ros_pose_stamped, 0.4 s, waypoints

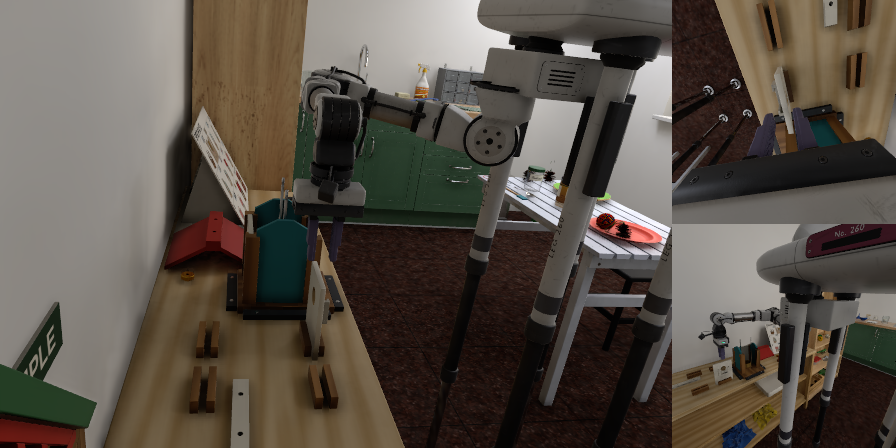R 614 207 180, 0 1 -100, 100 0 0, 26. Base. Camera 772 977 528, -21 -91 -35, -98 18 11
pose: {position: {x: 0.6136, y: 0.2073, z: 0.1801}, orientation: {x: -0.706, y: -0.708, z: -0.005, w: 0.001}}
gripper: {position: 0.0260}
base: {forward: 0.0000, left: 0.0000, turn_left: 0.000}

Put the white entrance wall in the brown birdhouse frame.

pose: {position: {x: 0.6154, y: 0.2072, z: 0.1281}, orientation: {x: -0.709, y: -0.705, z: -0.005, w: 0.004}}
base: {forward: 0.0000, left: -0.0001, turn_left: 0.000}
